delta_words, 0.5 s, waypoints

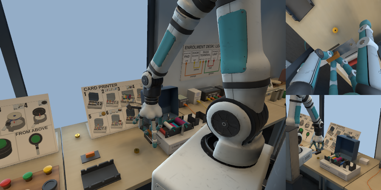R 36 430 618, -1 100 -1, 89 2 46, 11, tips 0 -14 146, 100 -32 140, 8 11 146, -7 11 146, -89 -29 145. Base. Camera 567, 0 37 93, 100 -1 0

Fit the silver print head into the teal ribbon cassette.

R right 124 up 43 away 99 tipright 1 close 10t500515491i500500500m496489494r504487493l499500500 B500500500
